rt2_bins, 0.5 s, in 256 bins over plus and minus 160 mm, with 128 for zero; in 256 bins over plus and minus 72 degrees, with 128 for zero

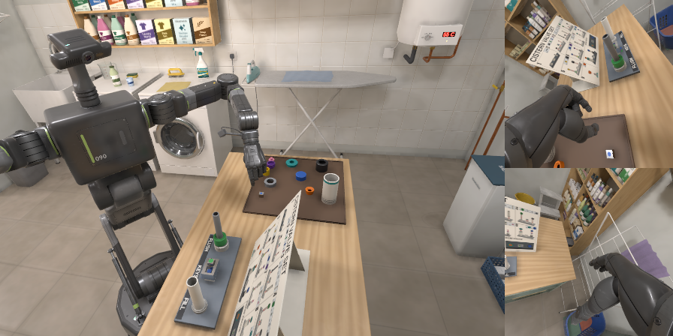R 543 -269 1319, 0 0 -100, 100 0 0, 96, tips 15 -12 123, 21 106 124, 4 106 125, -13 107 122, -28 104 102. L 352 393 998, 0 0 -100, -90 45 -1, 15, tips 15 -26 124, 15 -68 126, 6 -44 74, -10 -40 66, -22 -40 59. Base. Camera 1071 -82 1654, -68 46 -57, 59 80 -6

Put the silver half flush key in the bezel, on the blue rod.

0 128 128 128 128 128 128 0 128 128 128 128 128 128 128 128 128 128 128 128 128 128 128 104 174 77 128 128 101 215 128 128 128 128 128 128 128 128 128 128 128 128 128 128 128 128 128 128
